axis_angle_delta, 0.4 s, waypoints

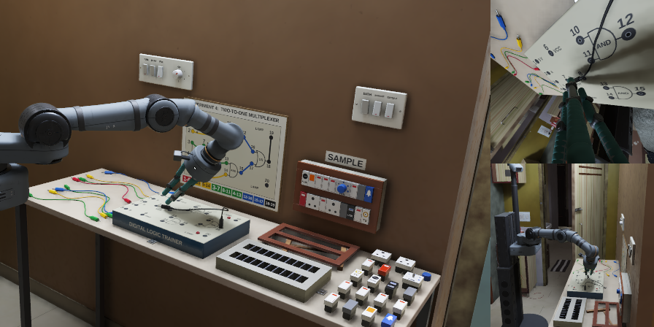R 585 -181 93, -8 64 -76, 9 -76 -65, 25. Base. Camera -688 -1132 682, 84 46 -28, 49 -87 7

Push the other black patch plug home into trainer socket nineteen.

position: -0.1 0.5 -2.0; rotation: -0.29 -0.65 0.71 0.7
base: 0.0 0.0 0.0
